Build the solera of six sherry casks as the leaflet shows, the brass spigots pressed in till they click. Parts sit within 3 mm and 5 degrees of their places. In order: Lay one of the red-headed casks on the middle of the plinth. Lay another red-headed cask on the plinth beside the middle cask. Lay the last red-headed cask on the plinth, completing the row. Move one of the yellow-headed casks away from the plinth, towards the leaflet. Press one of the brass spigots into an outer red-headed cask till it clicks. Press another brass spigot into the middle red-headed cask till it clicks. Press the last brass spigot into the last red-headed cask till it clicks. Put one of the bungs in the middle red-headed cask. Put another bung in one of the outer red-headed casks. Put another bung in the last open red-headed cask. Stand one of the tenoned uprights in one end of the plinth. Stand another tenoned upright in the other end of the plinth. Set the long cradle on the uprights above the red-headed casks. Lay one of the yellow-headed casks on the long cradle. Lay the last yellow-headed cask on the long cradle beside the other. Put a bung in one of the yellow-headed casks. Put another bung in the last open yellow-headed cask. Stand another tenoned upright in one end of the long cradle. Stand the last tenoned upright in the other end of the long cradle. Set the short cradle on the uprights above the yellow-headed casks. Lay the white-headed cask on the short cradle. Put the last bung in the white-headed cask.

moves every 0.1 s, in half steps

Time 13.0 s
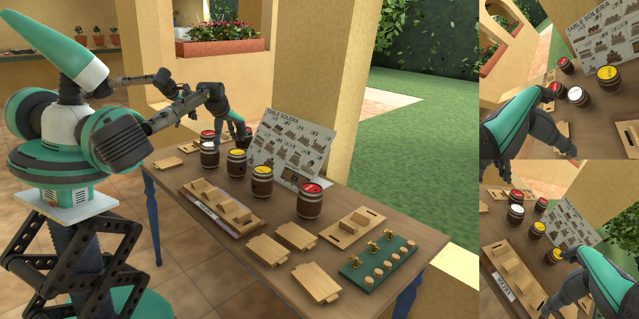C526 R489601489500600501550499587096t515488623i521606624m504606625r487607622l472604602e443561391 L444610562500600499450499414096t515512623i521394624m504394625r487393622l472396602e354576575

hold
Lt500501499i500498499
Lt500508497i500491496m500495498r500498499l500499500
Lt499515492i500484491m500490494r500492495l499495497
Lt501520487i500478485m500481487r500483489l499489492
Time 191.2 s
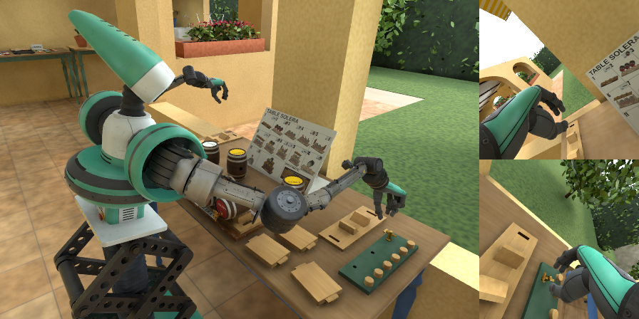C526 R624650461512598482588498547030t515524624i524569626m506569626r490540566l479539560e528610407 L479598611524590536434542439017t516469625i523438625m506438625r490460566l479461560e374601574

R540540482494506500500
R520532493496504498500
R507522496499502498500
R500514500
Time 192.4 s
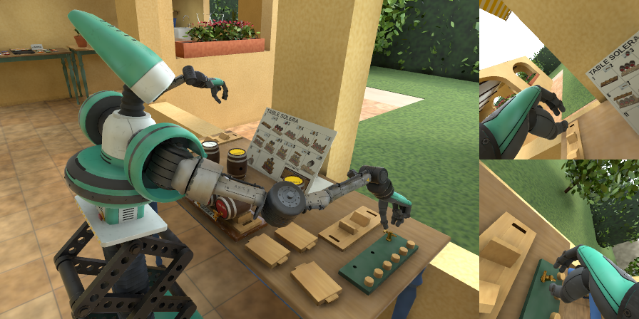C526 R628657459511597480589499545030t515524624i524569626m506569626r490540566l479539560e528611413 L479598611524590536434542439017t516469625i523438625m506438625r490460566l479461560e374601574

R501498502
hold
hold
R500504497
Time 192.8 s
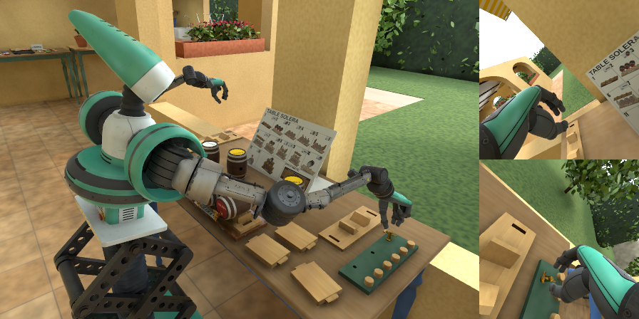C526 R628656459511597480589499545030t515524624i524569626m506569626r490540566l479539560e528610414 L479598611524590536434542439017t516469625i523438625m506438625r490460566l479461560e374601574

R500510497
R502522496500498500500
R505530496
R503532495
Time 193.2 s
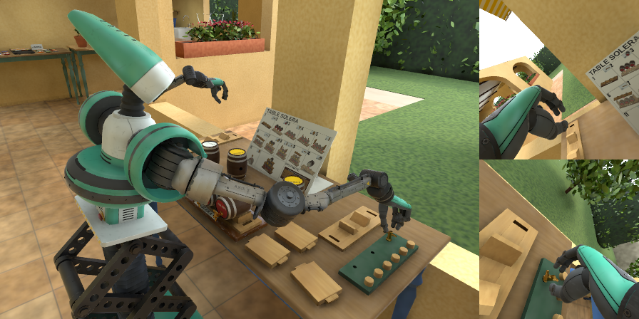C526 R628661458511597480589499546030t515524624i524569626m506569626r490540566l479539560e528612415 L479598611524590536434542439017t516469625i523438625m506438625r490460566l479461560e374601574

R502530496
R500524497
R500518500
R502510499
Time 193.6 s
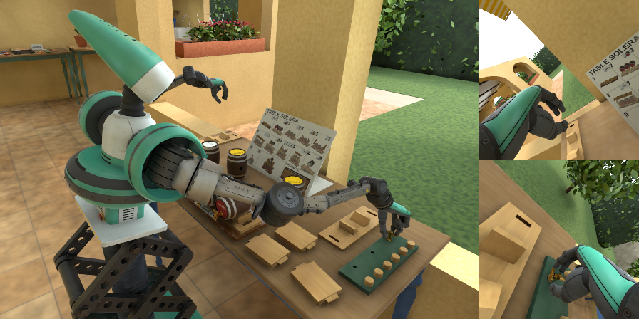C526 R629666458511597480589499546030t515524624i524569626m506569626r490540566l479539560e528613416 L479598611524590536434542439017t516469625i523438625m506438625r490460566l479461560e374601574

R502506499
hold
hold
Rt500503500i500495500m500497500
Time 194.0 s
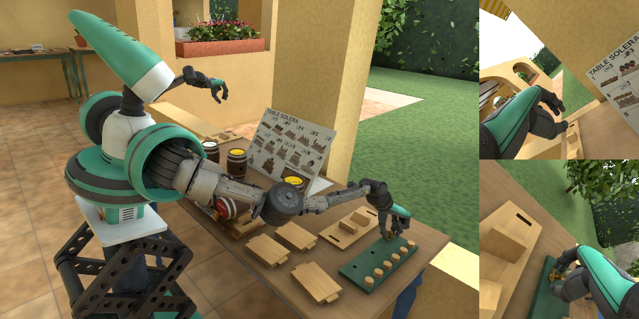C526 R629667458511597480589499546030t515524624i524569626m506569626r490540566l479539560e528613417 L479598611524590536434542439017t516469625i523438625m506438625r490460566l479461560e374601574

Rt500505500i500493500m500494500
Rt500505500i500492499
Rt500505500i500492499m500494500
Rt500504500i500493500m500494500
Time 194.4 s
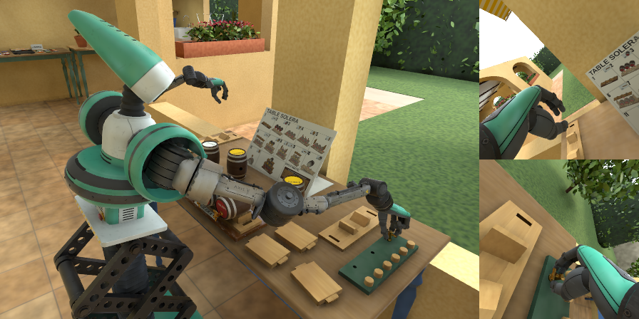C526 R629667458511597480589499546016t515530624i524560625m506562626r490540566l479539560e528613417 L479598611524590536434542439017t516469625i523438625m506438625r490460566l479461560e374601574

Rt500504500m500494500
Rt500504500i500495500m500494500
Rt500505500i499493500m500494500
Rt500505500m500494500
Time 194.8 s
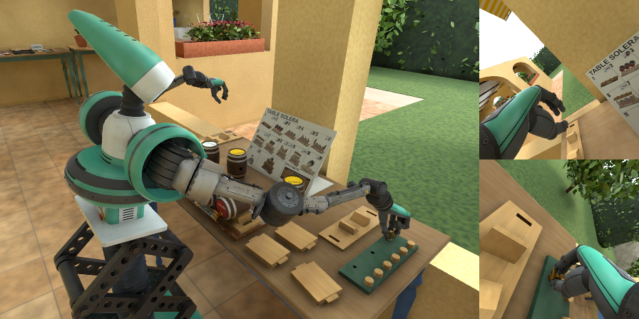C526 R629667458512597480589499546007t515533625i524555627m506555626r490540566l479539560e528613417 L479598611524590536434542439017t516469625i523438625m506438625r490460566l479461560e374601574

Rt500502499i499497499m500499499
Rt501508498i499497498m500498498r500500499l500500499
Rt501511496i499497497m500498497r500500497l501500497
R499500498i499498498
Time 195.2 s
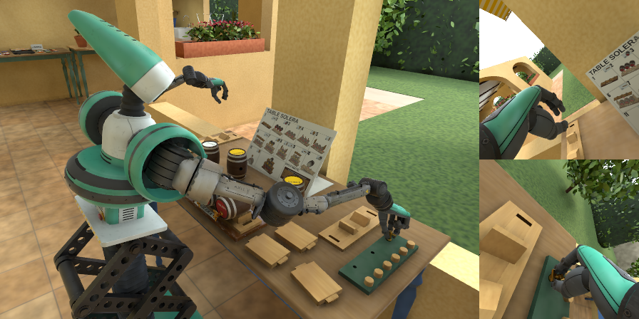C526 R629667458511597480589499546005t515534624i524554626m506555625r490540564l479539558e528613417 L479598611524590536434542438017t516469625i523438625m506438625r490460566l479461560e374601574

Rr500500497
Rt502508498i499495498r500500497l501500497
hold
Ri499493498m500496499r500500497
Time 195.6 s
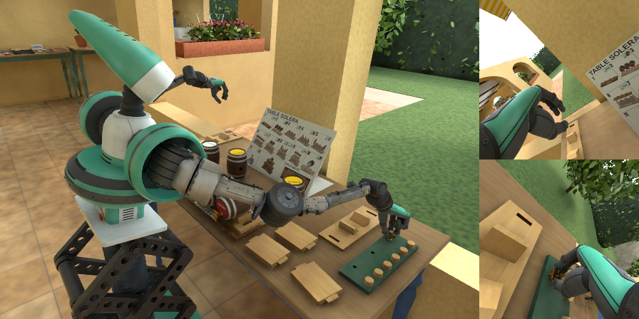C526 R629667458511597480589499546005t515535624i524555626m506555625r491540561l480539555e527613416 L479598611524590536434542439017t516469625i523438625m506438625r490460566l479461560e374601574

Rt501508498r500500497l500500498
R500494500l500500498
R500490500t501509497r500501498l500501498
R500482500
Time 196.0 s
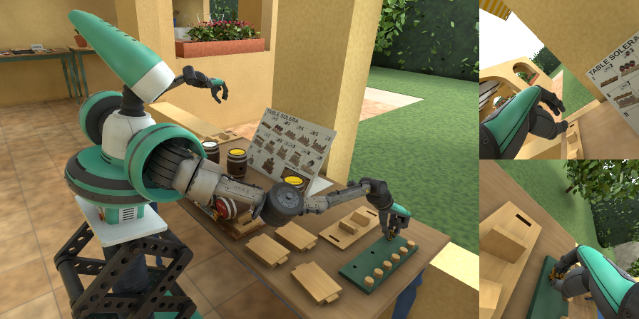C526 R629666458511597480589499546005t515535624i525554626m506555625r491540558l479539553e528613416 L479598611524590536434542439017t516469625i523438625m506438625r490460566l479461560e374601574

R500474500t501510497r499501499l500501499
R499464498i498494497m500496498r499501499l500501499e507486489
R499460498498500501500e507482489
R498464501r500501499l500501499e505484493
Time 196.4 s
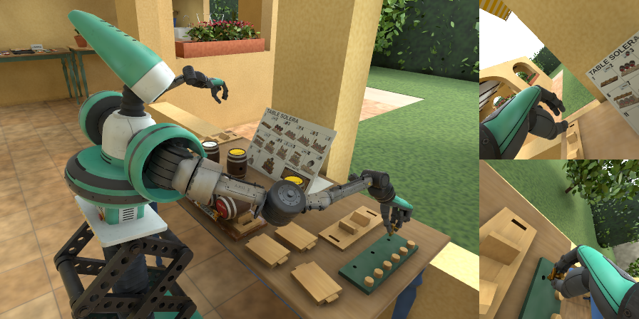C526 R629659458511597479589499546005t515535624i524554626m507555625r490541557l479541552e528610414 L479598611524590536434542439017t516469625i523438625m506438625r490460566l479461560e374601574

R498472501r500502499
R500482500t502511497i498493498l500501499
R500492500
R500496500m499495498
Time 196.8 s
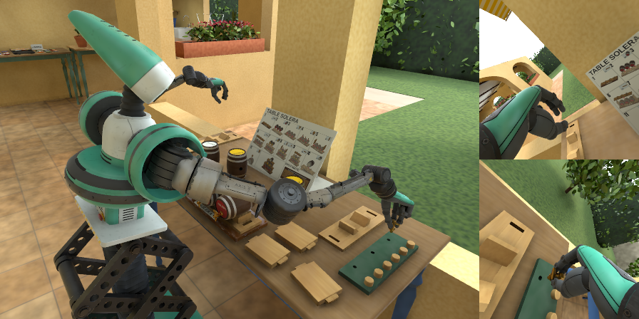C526 R629656458511597479589500546005t515535624i524555626m507555625r490543556l478542551e529609414 L479598611524590536434542439017t516469625i523438625m506438625r490460566l479461560e374601574

hold
hold
hold
R502480499
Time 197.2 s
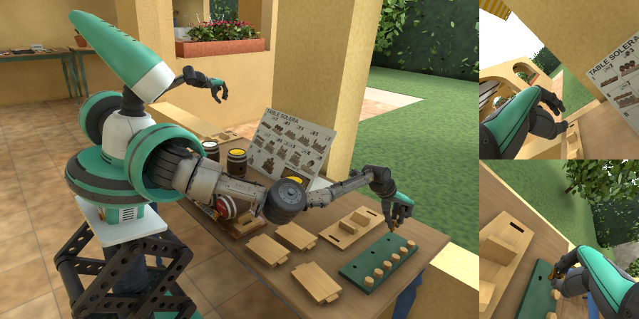C526 R629655458511597479589500546004t515535624i524554626m506554625r490543556l478542551e529609414 L479598611524590536434542439017t516469625i523438625m506438625r490460566l479461560e374601574

R503460497
R504446499
R504450499
R503468497500502503500
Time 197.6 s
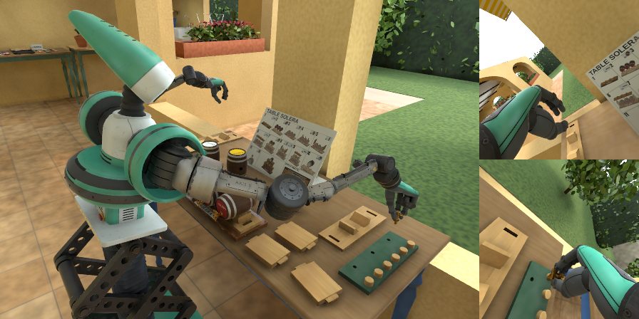C526 R630645457511597479589500546004t515535624i524554626m506554625r490543556l478542551e530606414 L479598611524590536434542439017t516469625i523438625m506438625r490460566l479461560e374601574

R502488499
R500500500500500500500
hold
hold
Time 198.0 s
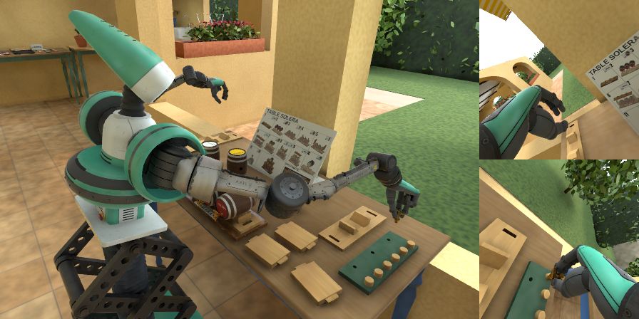C526 R630645457511597479589500545004t515535624i524554626m506554625r490543556l478542551e530605414 L479598611524590536434542439017t516469625i523438625m506438625r490460566l479461560e374601574

hold
B498503497
B494508491
B490514484
B485520478
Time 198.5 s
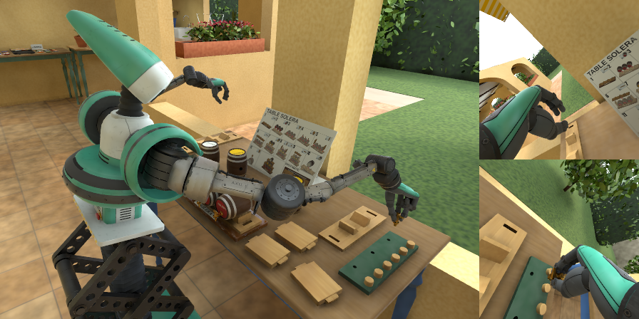C526 R627646453510597479590500543004t515535624i524554626m506554625r490543556l478542551e525605413 L480598611525590535432542440017t516469625i523438625m506438625r490460566l479461560e373601576

Rt501511497m500497499 B481526471
B478531465
B475535460
R498498501 B472540456
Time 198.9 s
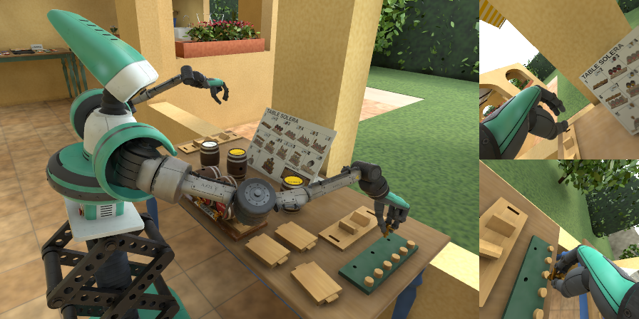C526 R611645437508597478594500534004t515535624i524555626m506555626r490543556l478542551e507605406 L480598607528590533427542447017t516469625i523438625m506438625r490460566l479461560e371601583

B470544452
B468546449
B467548447
B466549446
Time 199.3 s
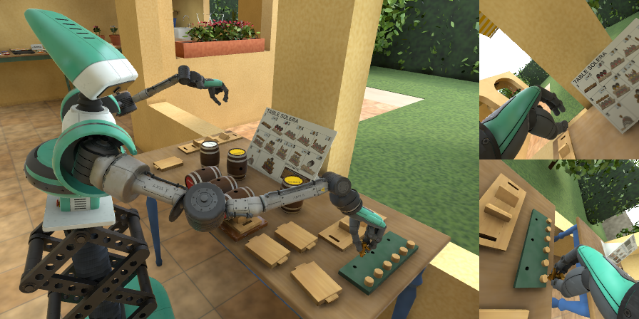C526 R585645415505597477598500520004t515535624i524555626m506555626r490543556l478542551e477605400 L480598603533590528420542458017t516469625i523438625m506438625r490460566l479461560e368601595

B466550445
B466549446
B467548448
B468545450
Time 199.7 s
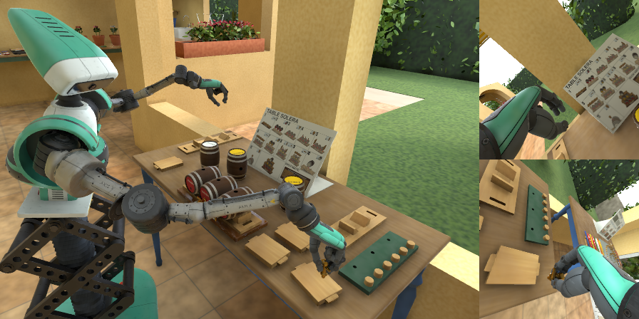C526 R553645396501597477600500505004t515535624i524555626m506555626r490543556l478542551e445605398 L479598598537590523414542471017t516469625i523438625m506438625r490460566l479461560e368601608

B470543453
B473539457
B476535461
B479530466
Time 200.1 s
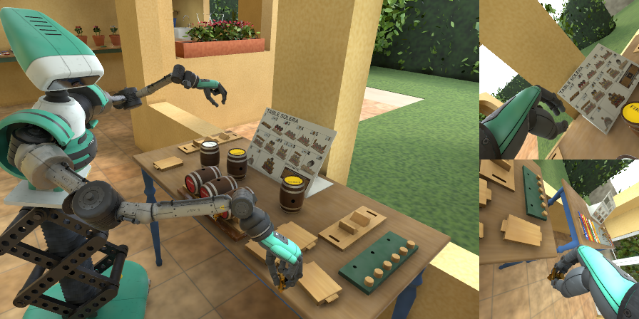C526 R526645385498597477600500492004t515535624i524555626m506555626r490543556l478542551e418605400 L478598595540590518411543482017t516469625i523438625m506438625r490460566l479461560e369601618

B482524473
B486518479
B490513486
B495507492
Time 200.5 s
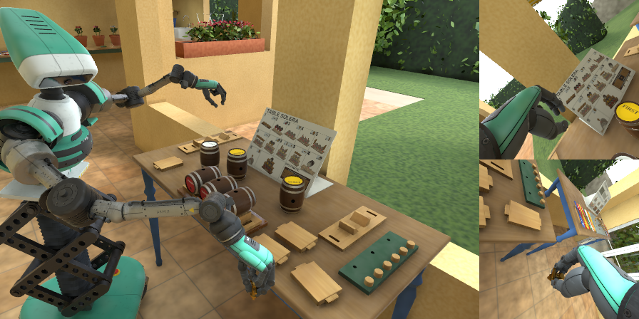C526 R511645380497597477599500486004t515535624i524555626m506555626r490543556l478542551e405605402 L477598593541590515410543488017t516469625i523438625m506438625r490460566l479461560e370601623

hold
hold
hold
hold
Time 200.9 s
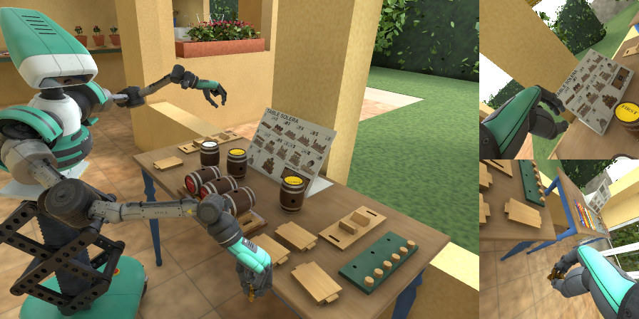C526 R511645380497597477599500485004t515535624i524555626m506555626r490543556l478542551e404605403 L478598592540590515410542489017t516469625i523438625m506438625r490460566l479461560e370601623

hold
hold
hold
R498498501 L502502499
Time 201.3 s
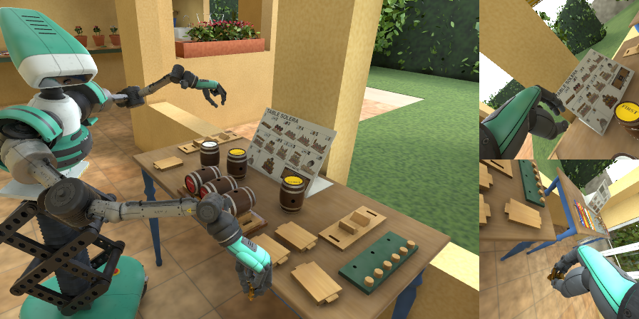C526 R510645380497597477599500485004t515535624i524555626m506555626r490543556l478542551e404605403 L477598593541590515410542488017t516469625i523438625m506438625r490460566l479461560e370601623

R495492512504502499500 L504510492498504504500
R491484526509504498500 L507522484496508508500
R480472548516508494500 L511534470495514512500
R466464565525512492500 L514544454493520516500
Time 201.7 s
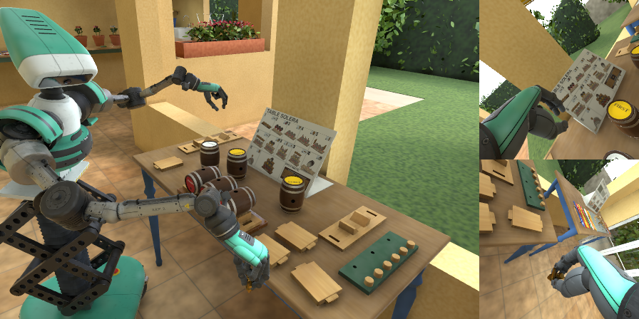C526 R509642386498599483598499482004t515535624i524555626m506555626r490543556l478542551e401606400 L479603589537592511408537492017t516469625i523438625m506438625r490460566l479461560e372603622

R455462577531514490500 L512548437491526521500
R448466581534514487500 L510548431490528522500
R445474583534514487500 L509546430490530522500
R445480586534516487500 L509546430490530522500
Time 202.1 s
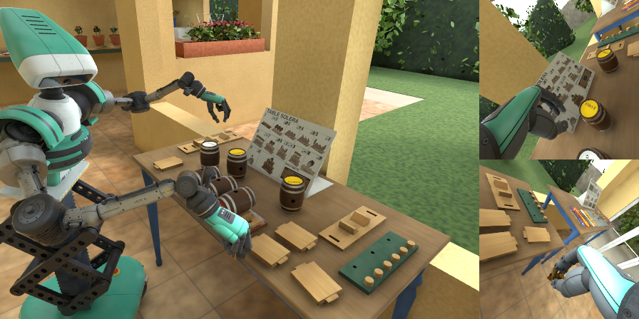C526 R499635403507600505596495472004t515535624i524555626m506555626r490543556l478542551e390610391 L480613575523597499403523509017t516469625i523438625m506438625r490460566l479461560e379606617

R445486586534516487500e447504466 L510548428490530522500
R445490586535516489500e446500467 L509548427491530523500
R445496586535516489500 L509546427491530523500
R445500586534516487500 L510546428490528522500
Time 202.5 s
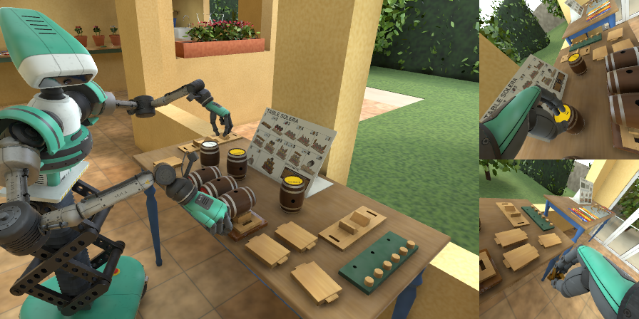C526 R488633422518595527591493460004t515535624i524555626m506555626r490543556l478542551e380611385 L482623559505599490405508530017t516469625i523438625m506438625r490460566l479461560e388610609

R445504586534514487500 L512548427490528522500
R443506588535514486500 L510550428490530522500
R444508589535514486500 L508548433491528521500
R446512588534516487500 L508550441493522516500
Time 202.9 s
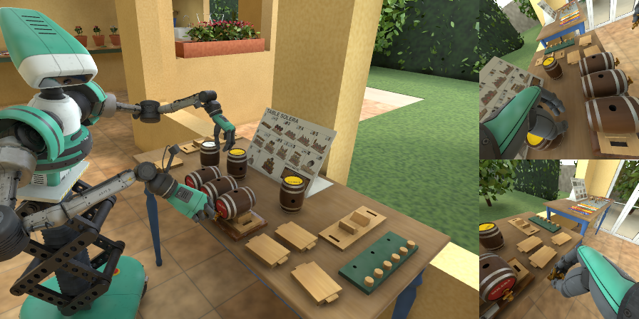C526 R477634440532583545586495449004t515535624i524554626m506555626r490543556l478542551e371611381 L483633544486598483413496549017t516469625i523438625m506438625r490460566l479461560e397612598

R445516586534516487500 L503556458495516512500
R443520588534514487500 L502560475495510507500
R443522590534514487500 L500562487
R446526591534516487500e482574534 L498562494e490520501
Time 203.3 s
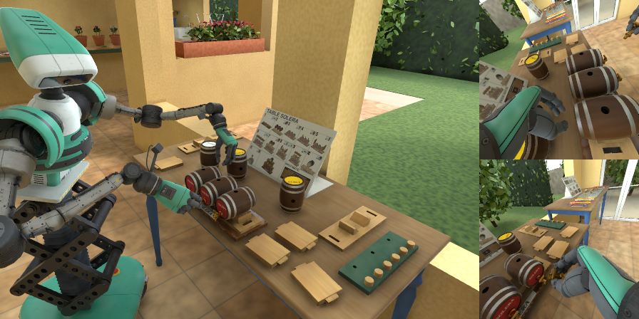C526 R466637459545567559579501439004t515535624i524554626m506555626r490543556l478542551e367620384 L483645538478596482418492556017t516469625i523438625m506438625r490460566l479461560e399616592

R446530591534516487500 L496564498
R444532589532514486500 L497560500
R443538590532514486500 L497550500
R444542589532516486500e448588581 L499534498
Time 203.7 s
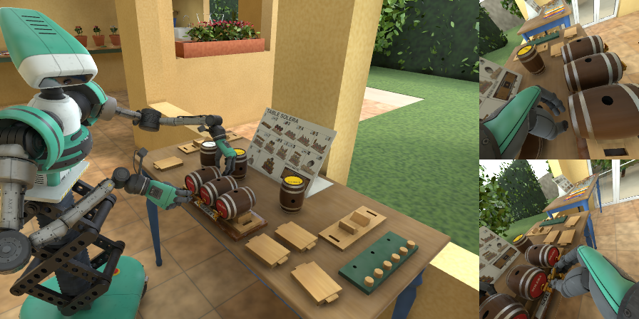C526 R455643478557546567573509432004t515535624i524554626m506555626r490543556l478542551e360639396 L483658537479596482417492556017t516469625i523438625m506438625r490460566l479461560e397620592

R446548588532516486500e442576583 L499520498
R448554587531514487500e436564586 L499510498
R454558579529512488500e438552581
R465558569525510489500e449536572
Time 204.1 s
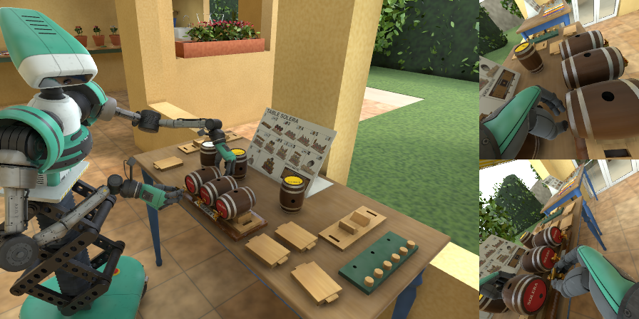C526 R445654496568525569566518428004t515535624i524554626m506555626r490543556l478542551e348653413 L482661537479596482417492556017t516469625i523438625m506438625r490460566l479461560e396621592

R483548557516508491500e474524559
R499532543509504495500
R511516528
R514506517 L500500500
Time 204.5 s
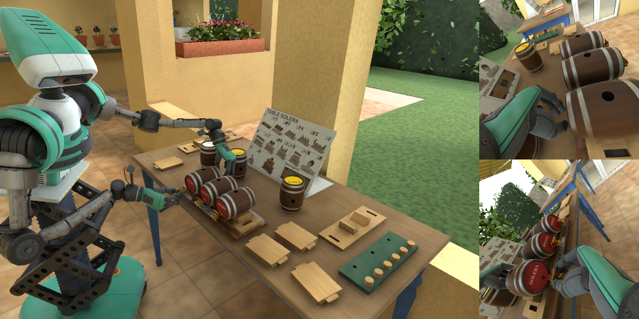C526 R444661505571517568565522427004t515535624i524554626m506555626r490543556l478542551e345657423 L482661537479596482417492556017t516469625i523438625m506438625r490460566l479461560e396621592

R512498508500500500500
R505500503
hold
R500498500t502510497i498492497m500496498
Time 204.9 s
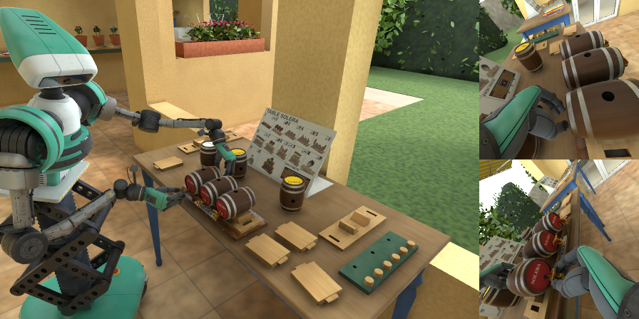C526 R446661506571517568565522427004t515535624i524554626m506555626r490543556l478542551e346658425 L482661537479596482417492556017t516469625i523438625m506438625r490460566l479461560e396621592

hold
hold
hold
R501498502498502501500 L497500500
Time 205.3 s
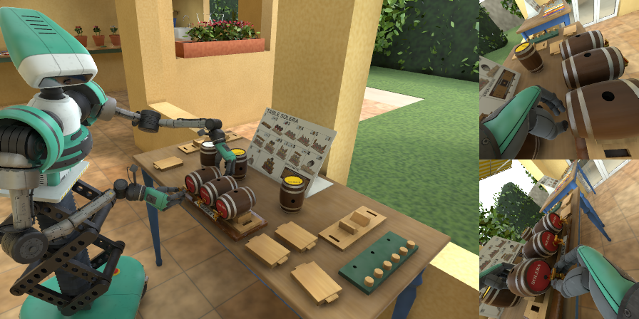C526 R446661506571517568564522427004t515535624i524554626m506555625r490543556l478542551e346658425 L482661537479596482417492556017t516469625i523438625m506438625r490460566l479461560e396621592

R501496502 L496500498
R503494503498504501500 L495500497501500502500
R504494502497504503500 L493500495
R504496502 L493500495
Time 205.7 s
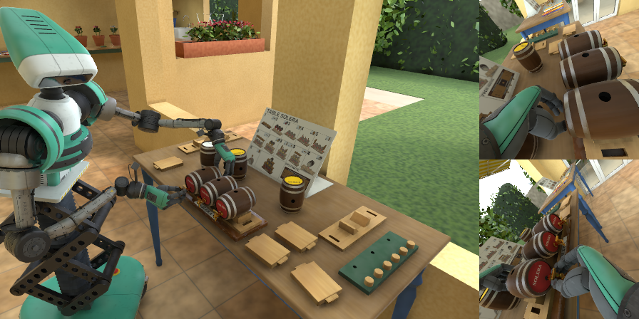C526 R447660507573519566562522425004t515535624i524554626m506555625r490543556l478542551e346658427 L481661536478596482417492556017t516469625i523438625m506438625r490460566l479461560e396621592

R501496502498502501500 L493500498
L496500498
hold
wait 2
R501500502
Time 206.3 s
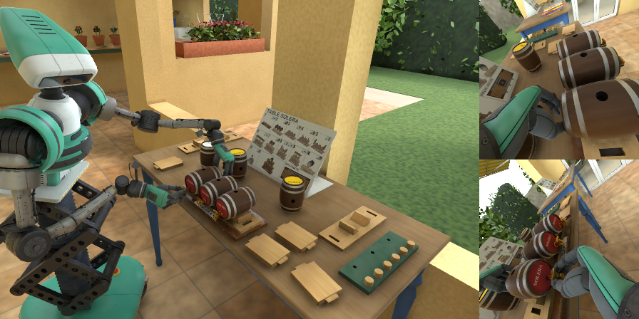C526 R447660507573520565562522424004t515535624i524554626m506555625r490543556l478542551e347658428 L481661536478596482417491556017t516469625i523438625m506438625r490460566l479461560e395622593

hold
R501500502503498500500
R504500502
R505500503503498500500
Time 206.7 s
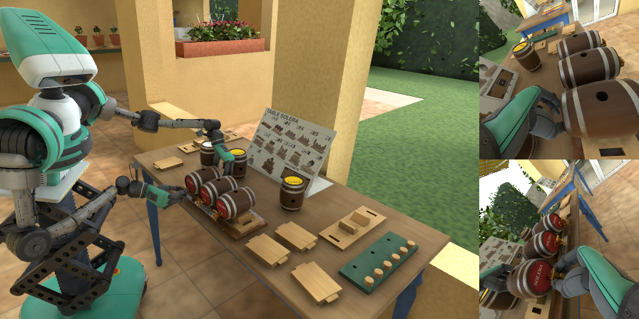C526 R447660507573519566562523425004t515535624i524554626m506555625r490543556l478542551e347658428 L481661536478596482417491556017t516469625i523438625m506438625r490460566l479461560e396622593

R505500506501498502500
R505500506
R507498505
R507498505
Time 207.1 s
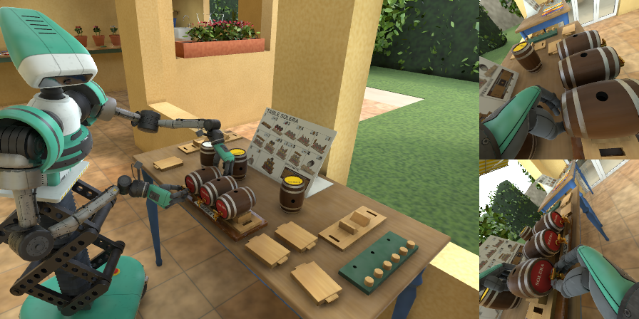C526 R449660508572519567563523426004t515535624i524554626m506555625r490543556l478542551e348659429 L481661536478596482417492556017t516469625i523438625m506438625r490460566l479461560e396622593

R505498506
hold
R501498502
hold
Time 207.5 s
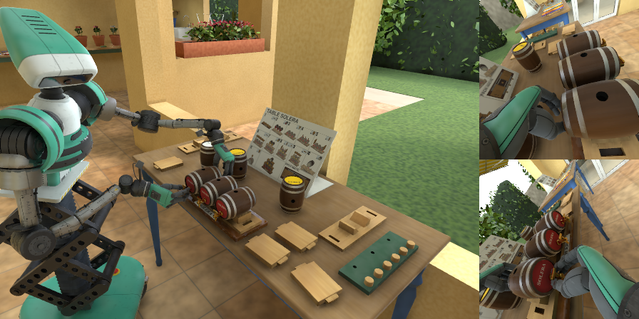C526 R450660509572519567563523426004t515535624i524554626m506555625r490543556l478542551e349659430 L481661536478596482417492556017t516469625i523438625m506438625r490460566l479461560e396622593

R500500500
hold
hold
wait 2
R505500503
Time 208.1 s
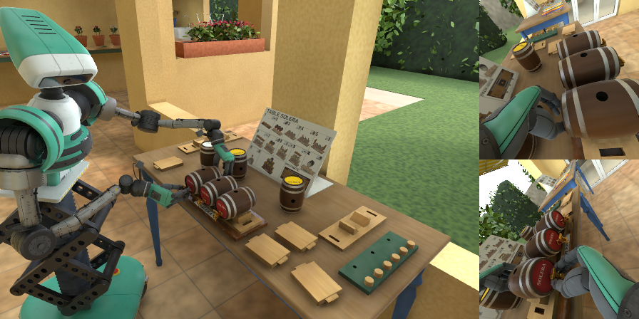C526 R450660509572519567563523426004t515535624i524554626m506555625r490543556l478542551e349659430 L481661536478596482417491556017t516469625i523438625m506438625r490460566l479461560e396622593

R509500508
R511498509 L499500498
R511498509 L495500497
R513498512 L492500494t501500500
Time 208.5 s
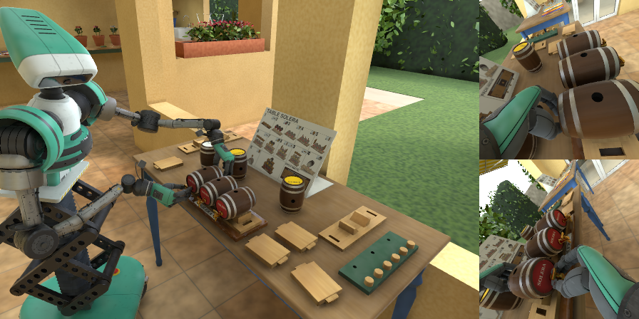C526 R451660511572519567563523426004t515535624i524554626m506554625r490543556l478542551e350659432 L481661536479596483417492555016t513468624i523437626m506438625r490460566l479461560e395622593

R514498514 L489500491i501500500
R514498514 L490500488t503501500
R513498512e518502509 L488502486t504502500
R512498511t502512496i499495498m500496498
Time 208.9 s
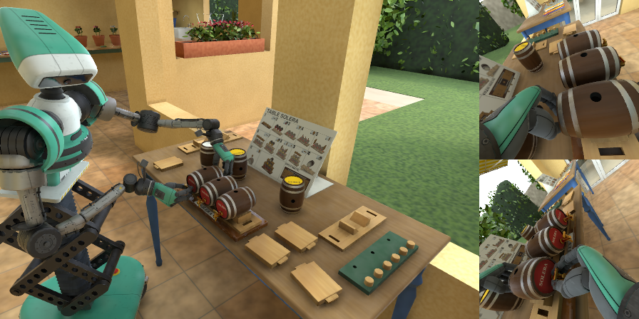C526 R453660512572520566562523425004t514534624i524552625m506553624r490543556l478542551e351660433 L480661536479596483416492554015t512466624i523436626m506438625r490460566l479461560e395622593

Lt505504500i502502499
R504498505 L492502488t505504501i502503499
R497498500 L495502491t506505501
R492498496 L499500496t504503501i501501500
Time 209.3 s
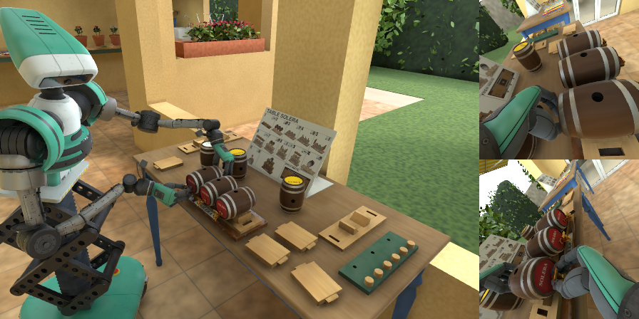C526 R452660511572519567563523426004t514534624i524553625m506553624r490543556l478542551e351660432 L480661536479596482417492555016t514468624i524437625m506438625r490460566l479461560e395622593

R489498493 L502500499t502497499i500502499m500502499r500500499l500500499
R492500494 Lt501491498i499503499m500504498r500500497l500500497
L501498502t500490497i499503499m500505498l501500497
Rt501511497m500495498 Lt500491498i499503500m500504499r500500497
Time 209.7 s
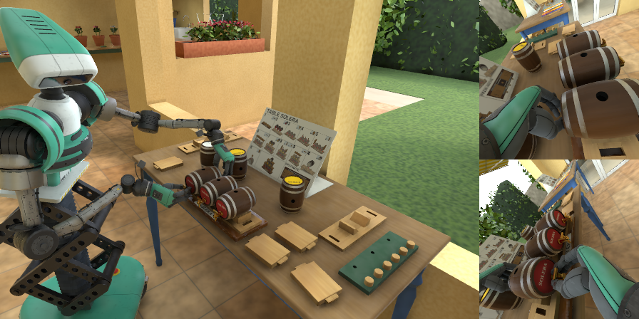C526 R451660510572519567563523426004t515534624i524553625m506554624r490543556l478542551e350659431 L481661536478596482417492556005t516460622i523440624m506442623r490460564l479461557e396622593

Lt499507502i500498501m500496502r500500502l500500502
R496498498 Lm500495502r500500502l500500502
Li501497501
Lr500500501l500500501
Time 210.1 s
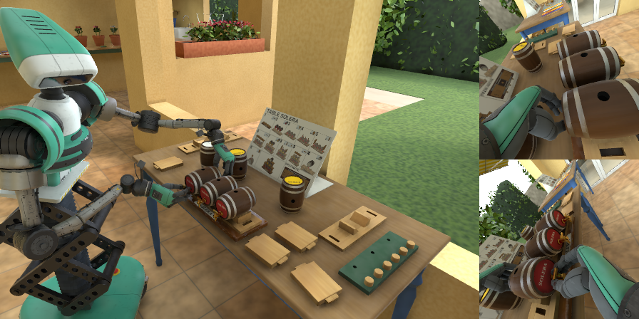C526 R451660510572519567563523426004t514534624i524553625m506554625r490543556l478542551e350659431 L481661536478596482417491556016t515468624i524438625m506438625r490460566l479461559e396622593

R499500498
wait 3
Rt501508498i498496498m500496498 L500496500
Rt500503499i499499499m500499499 L501492502
Rt500499500i500501500m500501500 L504482505
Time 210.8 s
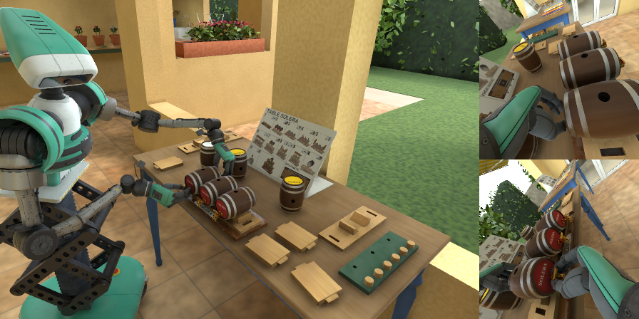C526 R451660510572519567563523426005t514534624i524554625m506554625r490543556l478542551e350659431 L481660536478596482417492556016t515469624i524438625m506438625r490460566l479461560e396621593

Rt500499500m500501500 L505474506
Rt500498500i500502500m500502500 L508462506
Rt500498500i500502500m500503500 L508454506
Rt500495500i500507500m500508500r500499501l500499501 L507442505
